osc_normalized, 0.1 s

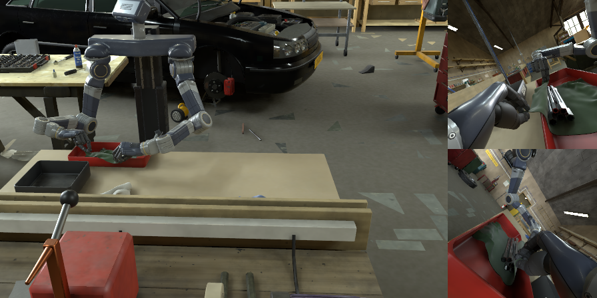R 416 -199 882, 25 55 -80, -9 83 55, 0, tips 15 41 125, 22 53 126, 6 49 126, -10 43 56, -22 42 51. L 507 -25 880, -16 -60 -79, -14 80 -58, 0, tips 15 -38 125, 24 -53 126, 6 -55 126, -10 -41 66, -21 -40 59. Base. Camera 2220 527 1744, -90 -5 -43, -5 100 -1

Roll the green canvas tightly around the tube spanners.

[0.000, 0.000, 0.000, 0.000, 0.000, 0.000, 1.00, 0.000, 0.000, 0.000, 0.000, 0.000, 0.000, 0.000, 0.000, 0.000, 0.000, 0.000, 0.000, 0.000, 0.000, 0.000, 0.000, 0.006, -0.003, 0.004, -0.013, 0.000, 0.99, 0.000, -0.010, 0.003, 0.001, 0.008, -0.002, 0.000, 0.012, 0.003, 0.000, 0.000, 0.000, 0.000, 0.000, 0.000, 0.000, 0.000, 0.000]
